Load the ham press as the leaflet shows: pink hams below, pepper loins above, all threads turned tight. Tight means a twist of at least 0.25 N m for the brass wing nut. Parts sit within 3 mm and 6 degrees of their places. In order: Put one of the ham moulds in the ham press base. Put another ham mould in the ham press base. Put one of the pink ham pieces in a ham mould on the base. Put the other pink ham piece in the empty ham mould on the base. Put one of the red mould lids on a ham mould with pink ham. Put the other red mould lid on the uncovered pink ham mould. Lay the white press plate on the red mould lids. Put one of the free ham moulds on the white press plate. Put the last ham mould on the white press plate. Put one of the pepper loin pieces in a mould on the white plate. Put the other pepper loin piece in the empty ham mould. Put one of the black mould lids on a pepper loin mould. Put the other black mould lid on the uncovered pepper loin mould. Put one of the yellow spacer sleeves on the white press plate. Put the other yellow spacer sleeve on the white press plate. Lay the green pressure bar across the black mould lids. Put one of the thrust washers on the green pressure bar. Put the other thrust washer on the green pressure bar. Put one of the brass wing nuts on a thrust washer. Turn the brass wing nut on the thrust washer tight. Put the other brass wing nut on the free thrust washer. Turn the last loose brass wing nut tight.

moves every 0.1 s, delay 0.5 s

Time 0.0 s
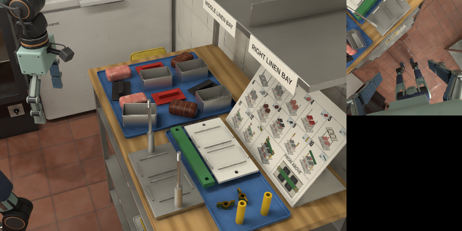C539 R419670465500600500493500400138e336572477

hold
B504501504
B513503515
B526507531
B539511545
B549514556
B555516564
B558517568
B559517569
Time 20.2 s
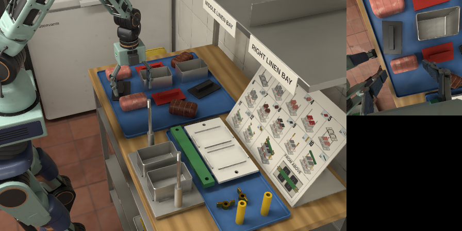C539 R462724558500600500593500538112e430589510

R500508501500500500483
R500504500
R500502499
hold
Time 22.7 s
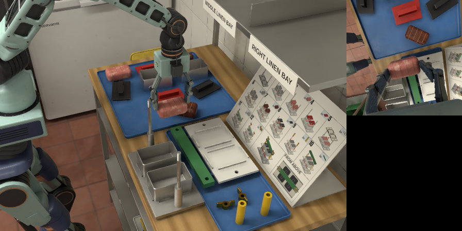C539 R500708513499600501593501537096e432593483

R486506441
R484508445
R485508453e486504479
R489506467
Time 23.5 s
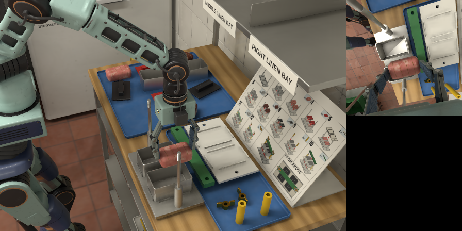C539 R498712462500600501593500537096e423597462

hold
hold
R500499500
hold
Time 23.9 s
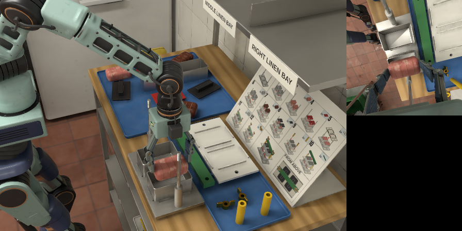C539 R496714457500600500593500537096e422597460

hold
R500506501
R499514501
R499520501
R500519500
R500514500500500499500
R500508500
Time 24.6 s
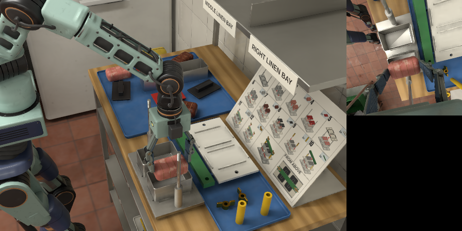C539 R496714457500600500593500537096e423598460

R500503500
R500501500500500500518
hold
hold
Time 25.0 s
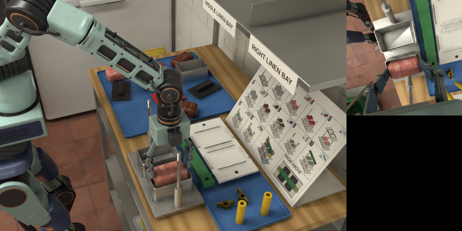C539 R496722457499600500593500537096e425601459

hold
hold
hold
hold
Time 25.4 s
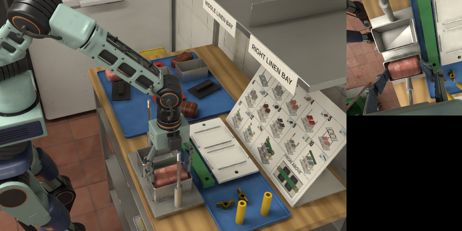C539 R496724457500600500593500537102e426601458

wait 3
R501490502
R503480508
R509473525501500500500
R515474542
R520480554501500501500
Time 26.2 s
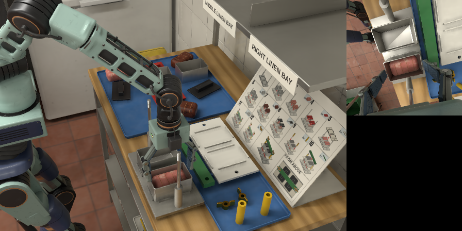C539 R496724457500600500593500537115e426601458

R519490559
R516496561501500501500
R512498563502500500497
R503500562502500500500
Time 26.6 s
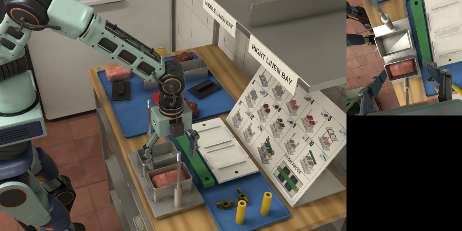C539 R500713467500600501593499537115e425597464

R493501562e508498521
R483502561501499500500
R476503558502499500500
R471504557
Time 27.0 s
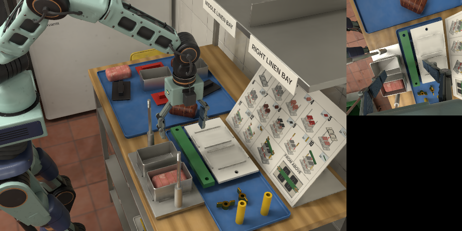C539 R507710494499600503593500537114e433597475

R469505556502500501500
R467505556
R466505554
R465505553502499501500
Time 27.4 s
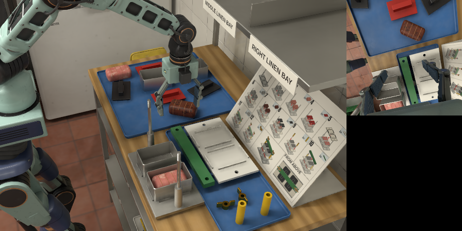C539 R500711521499600504593500538112e434595485

R464506553
R465507552
R464508553502500501500
R463509553
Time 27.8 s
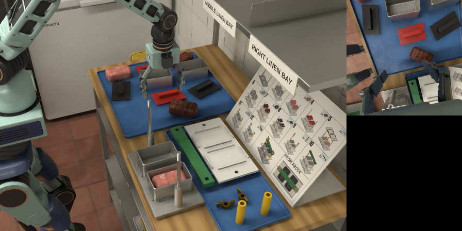C539 R485714545498600505593500537112e433591496

R464509552e504505529
R464509552502499500500e503507531
R464510551
R466509548
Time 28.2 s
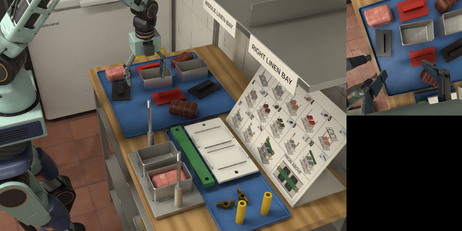C539 R469717569497600507592500538112e432591509

R470508542501500501500
R478506530
R488503518
R494502508
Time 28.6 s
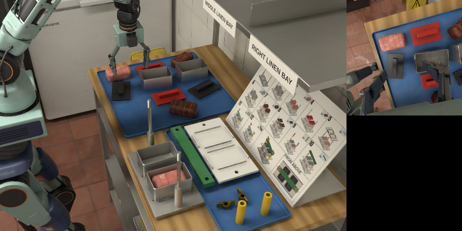C539 R453721591497600509592500539112e433593523

hold
hold
hold
hold
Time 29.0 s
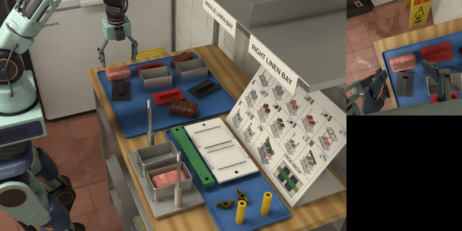C539 R443724605496599509592500539112e432596534

R500506500500501500500
R500514500
R500518500500501500500
R499518500
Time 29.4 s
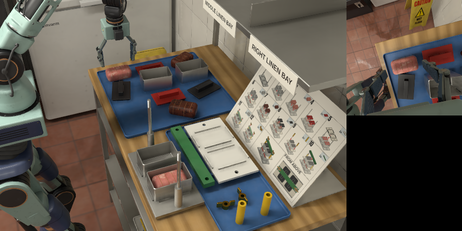C539 R443724605496599510592500539112e432596534

R500514500
R500509500500500500483
R500504500
R500502500
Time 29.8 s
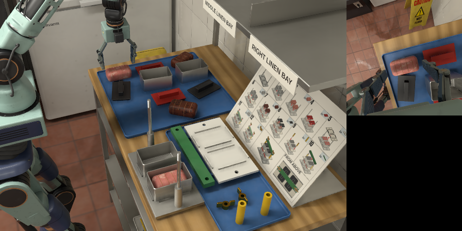C539 R443729606496599510593500538112e433599537

hold
hold
hold
R500492500
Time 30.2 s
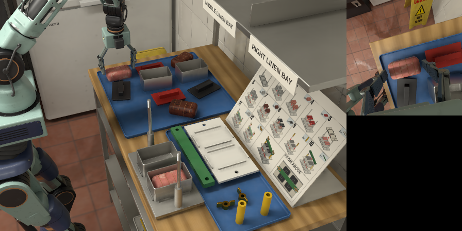C539 R443733606496599510593500537101e434601539

R501480498
R504466487
R507457474
R517460462
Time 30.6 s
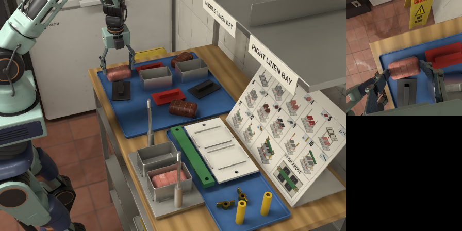C539 R443733606496599510593500537096e434601539

R526470456500500500500
R533479454
R535485453
R538489453
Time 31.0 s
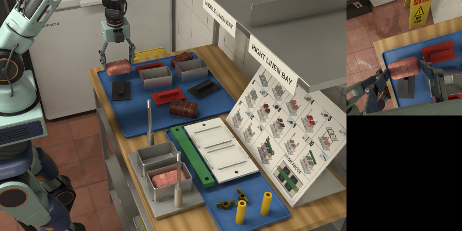C539 R444720600496599510593500537096e430593529

R539491452e504500470
R539493453e505502471
R538494452
R537495451
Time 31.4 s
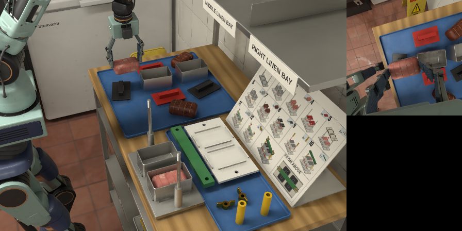C539 R458710581496599510593500537096e426587513

R536495450
R535496450
R533497450
R531497448
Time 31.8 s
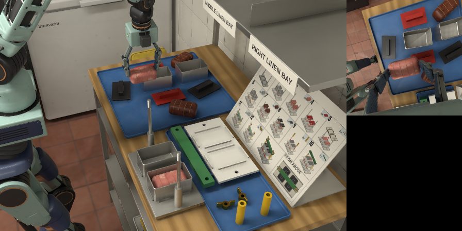C539 R475707560496599510593500537096e428587500

R529497447
R526498445
R523500443
R515502442e498510474
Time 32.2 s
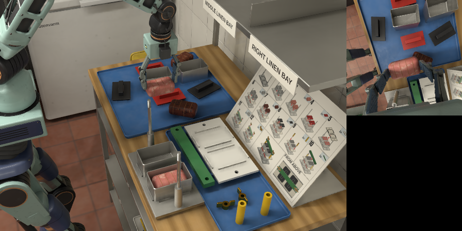C539 R490705538496599510593500537096e430590490

R506503440e493507473
R490506444
R477509449
R467513461
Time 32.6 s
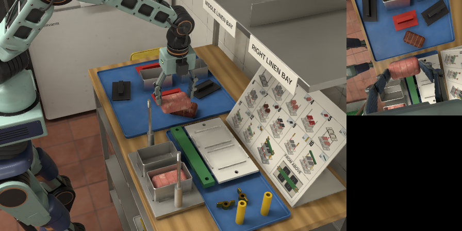C539 R502704514496599510593500537096e432594480

R465515473
R472512484
R482507491
R492503496
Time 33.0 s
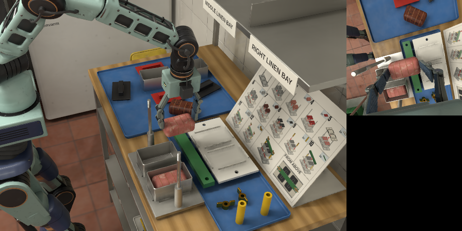C539 R499708489496599510593500537096e427595469

R498500499
hold
hold
hold
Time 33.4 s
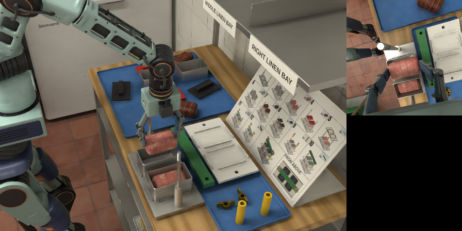C539 R487713480496599510593499537096e419592465

hold
hold
R500507500500501500500
R500515500
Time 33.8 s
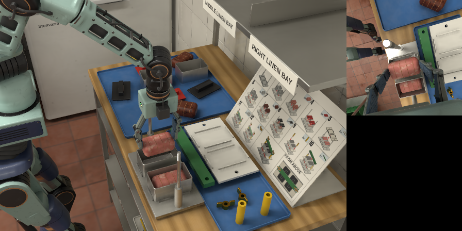C539 R487713480496599510593500537096e419592466

R500519500
R500519501
R500515501
R500509500
hold
R500500500500500500518
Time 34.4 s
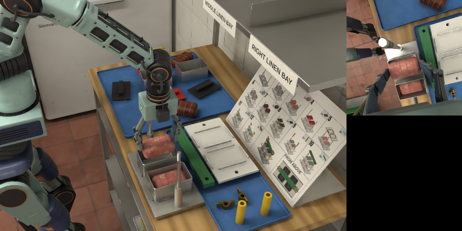C539 R487718480496599510593500536096e422594464

hold
hold
hold
hold
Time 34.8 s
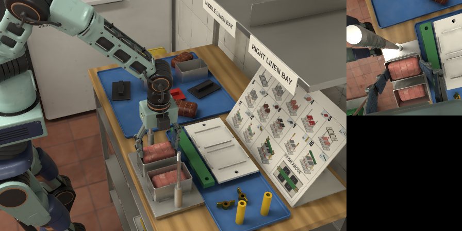C539 R487724480496599510593500536096e424596464

hold
hold
hold
hold
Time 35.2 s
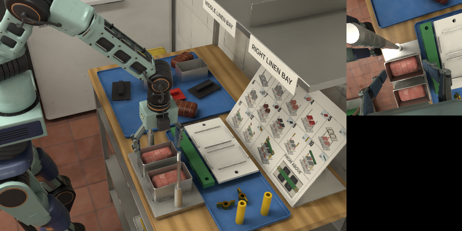C539 R487723480496599510593500536114e424596464

hold
R502491501500503500500
R508481503499506500500
R524475509499513500500
R540475518499521500500
R547481528499525500500
R544489538498526500500
R530494550498527500500
R514498558499527499460e513498532
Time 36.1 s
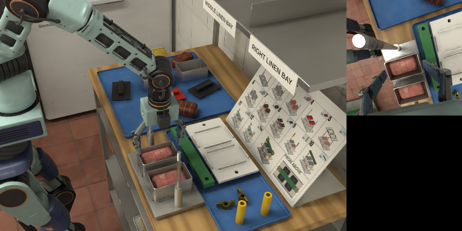C539 R489718481497600509595500530114e424594467

R502500562500527498460
R495502563500527499460
R491504562500527499460
R490505562500527499460
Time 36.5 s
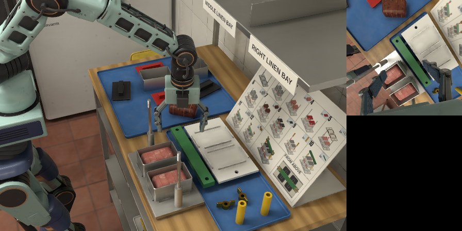C539 R508710495500600508600501492114e435597479

R489506560501526499460
R488507562501527499468
R487512559501527499500
R484518556501526499500
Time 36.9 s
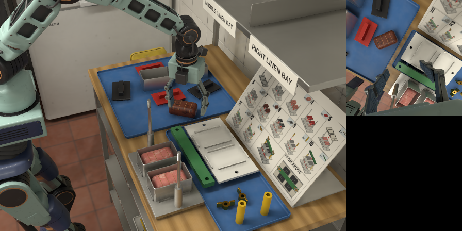C539 R509711523504600506588500452085e436594495

R481523547501520499500
R479525539501513499500
R484520526501507500500
R490512515501503500500
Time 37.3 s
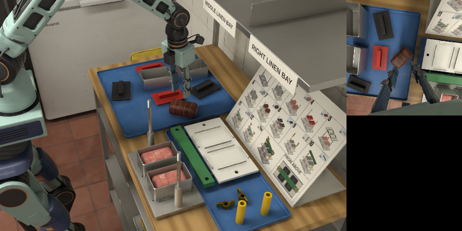C539 R503714550508600505562499422031e436594514

R495505506
hold
hold
R501500500
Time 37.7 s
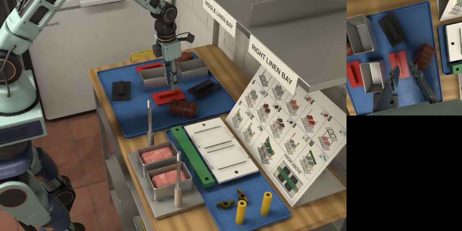C539 R495724569510599503539499408032e436597527

hold
hold
hold
R501507498
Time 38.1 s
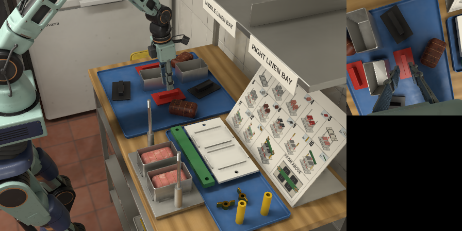C539 R493726572510599504538500407032e436597529

R501514497500501500500
R501519497
R500519499
R500515500
R500509500500500500480
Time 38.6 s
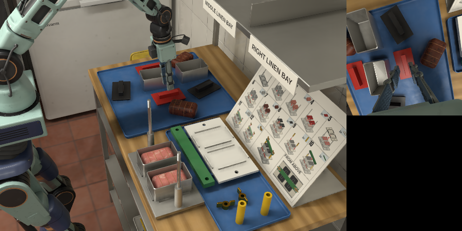C539 R493726572510599504538500408032e436598529

R500504500
R500502500
hold
hold
